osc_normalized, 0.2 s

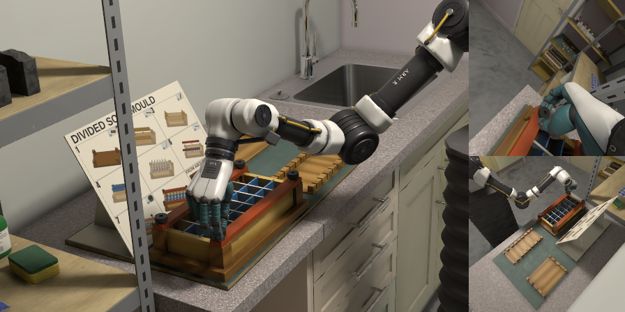R 571 -360 113, 0 0 -100, 92 39 0, 20, tips 15 28 124, 24 64 125, 7 63 126, -10 41 61, -21 40 56. Base. Camera 1408 627 815, -62 -68 -39, -73 69 -6

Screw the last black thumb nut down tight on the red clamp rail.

[0.005, -0.002, -0.005, -0.003, -0.002, -0.657, 0.89, 0.000, 0.000, 0.000, 0.000, 0.000, 0.000, 0.000, 0.000, 0.000, 0.000, 0.000, 0.000, 0.000, 0.000, 0.000, 0.000, 0.000, 0.000]
